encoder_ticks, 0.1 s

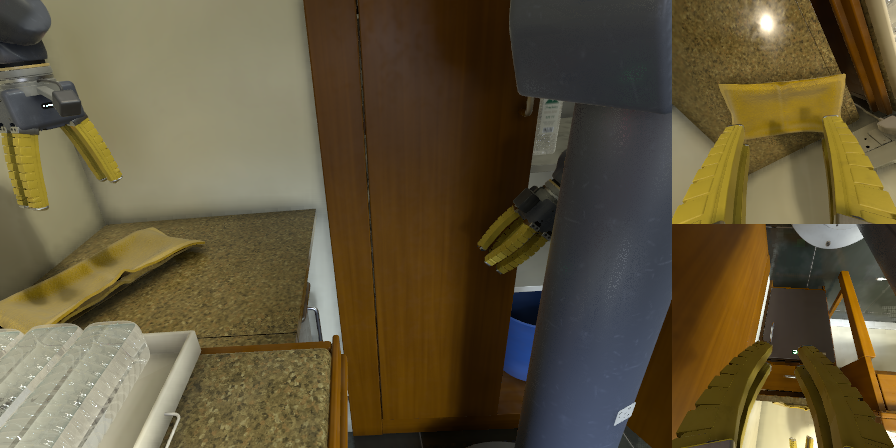R joints -29 12 -31 132 37 -79 -11, 214 4 210, 30 57 -76, -88 47 0, 31. L joints 45 95 -59 101 119 -91 73, 377 675 457, 0 0 -100, -64 77 0, 90. Camera -290 501 639, 84 -30 -45, -38 -92 -9
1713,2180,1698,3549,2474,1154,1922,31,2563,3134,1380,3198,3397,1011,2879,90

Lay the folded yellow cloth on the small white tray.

done
